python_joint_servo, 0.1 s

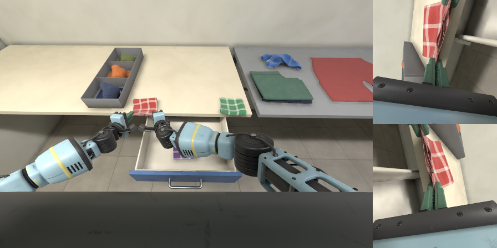R joints 78 -7 -98 56 -22 -42 19, 618 165 816, 85 42 -32, 35 -1 94, 3. L joints 52 49 -61 96 -25 -31 0, 612 281 819, 93 -15 -34, -34 1 -94, 3. Torso joints 447. Base. Head 0 54. Camera 164 0 1351, 59 0 -81, 0 -100 0
right.servo_j([1.367, -0.121, -1.704, 0.986, -0.379, -0.727, 0.332])
right.gripper.move(0.003)
left.servo_j([0.916, 0.861, -1.058, 1.670, -0.433, -0.545, -0.006])
left.gripper.move(0.003)
torso.move(0.447)
base.move(0.000, 0.000, 0.000)
head.move(0.001, 0.941)

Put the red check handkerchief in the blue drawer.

right.servo_j([1.436, -0.081, -1.688, 1.100, -0.100, -0.749, 0.169])
right.gripper.move(0.000)
left.servo_j([1.062, 0.932, -1.181, 1.758, -0.111, -0.626, -0.157])
left.gripper.move(0.000)
